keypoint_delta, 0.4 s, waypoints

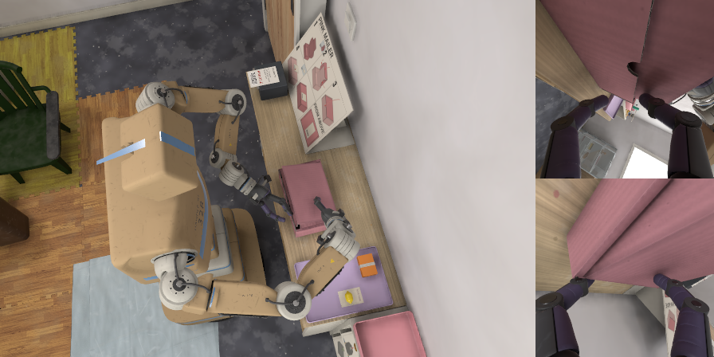R 141 1417 468, -4 77 63, -79 -41 46, 76, tips 0 -47 146, 0 46 147. L -9 1437 449, 77 33 -55, 46 -88 11, 39, tips 0 27 146, 0 -29 146. Base. Camera 1506, -4 92 38, 100 5 0

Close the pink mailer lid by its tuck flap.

R499502499482493508518512488t500508500i500489499 L502503500503493501498504500t500506501i500500500 B500499500
